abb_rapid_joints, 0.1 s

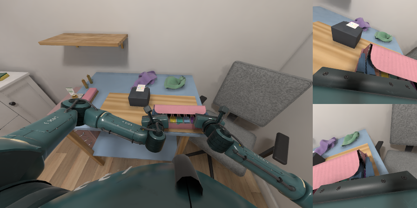R joints 29 41 -59 121 -16 -65 75, 513 -136 97, 93 8 -36, 6 -99 -8, 7. L joints 62 27 -102 119 -10 -106 110, 470 99 95, 91 21 -35, 26 -96 9, 1. Torso joints 382. Base. Camera 109 17 513, 70 15 -70, 20 -98 0
T_ROB_R: MoveAbsJ [29.1,40.7,-59.5,121.1,-16.4,-65.1,75.2], vmax, fine, tool0;
T_ROB_R: g_MoveTo 6.5;
T_ROB_L: MoveAbsJ [62.0,26.7,-101.7,118.9,-10.0,-105.7,110.3], vmax, fine, tool0;
T_ROB_L: g_MoveTo 1.3;
Set_torso [382.0];
Set_base [0.0,0.0,0.0];

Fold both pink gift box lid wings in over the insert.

T_ROB_R: MoveAbsJ [27.9,41.2,-59.4,123.6,-17.5,-67.7,75.0], vmax, fine, tool0;
T_ROB_R: g_MoveTo 13.3;
T_ROB_L: MoveAbsJ [62.0,26.9,-101.6,119.2,-10.0,-105.6,110.5], vmax, fine, tool0;
T_ROB_L: g_MoveTo 0.2;
Set_base [0.0,-0.1,0.0];
